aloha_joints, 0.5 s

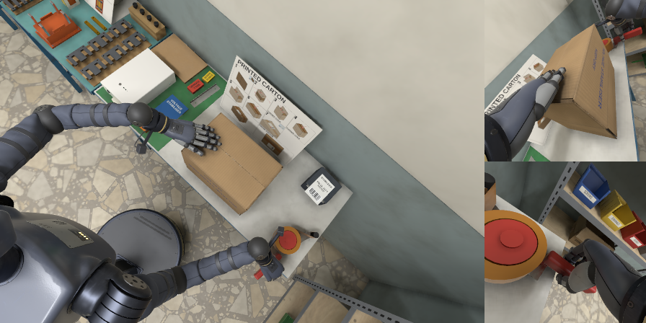R joints 4 11 40 103 -28 -96 60, 323 -587 873, 0 0 -100, -29 -96 0, 17, tips 17 31 124, 20 63 125, 4 63 125, -12 61 122, -27 61 109. L joints 59 18 -62 95 64 -56 -6, 531 -102 1054, 10 -25 -96, -34 90 -27, 29, tips 56 -104 74, 27 -143 97, 4 -153 102, -18 -145 98, -40 -123 85. Torso joints 786. Base. Camera 284 -319 1969, 30 3 -95, 49 -86 13
[1.023, 0.306, -1.076, 1.652, 1.125, -0.971, -0.097, 0.30, 0.056, -0.104, 0.074, 0.027, -0.143, 0.097, 0.004, -0.153, 0.102, -0.018, -0.145, 0.098, -0.040, -0.123, 0.085, 0.075, 0.185, 0.694, 1.791, -0.496, -1.671, 1.042, 0.17, 0.017, 0.031, 0.124, 0.020, 0.063, 0.125, 0.004, 0.063, 0.125, -0.012, 0.061, 0.122, -0.027, 0.061, 0.109, 0.786, 0.000, 0.000, 0.000]

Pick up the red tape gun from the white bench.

[1.033, 0.298, -1.088, 1.634, 1.127, -1.000, -0.093, 0.15, 0.055, -0.104, 0.075, 0.025, -0.140, 0.100, 0.005, -0.143, 0.113, -0.017, -0.145, 0.097, -0.040, -0.123, 0.084, 0.044, 0.162, 0.700, 1.839, -0.510, -1.708, 1.077, 0.02, 0.015, 0.050, 0.117, 0.020, 0.052, 0.122, 0.005, 0.058, 0.123, -0.013, 0.057, 0.120, -0.028, 0.061, 0.109, 0.785, 0.000, 0.000, 0.000]
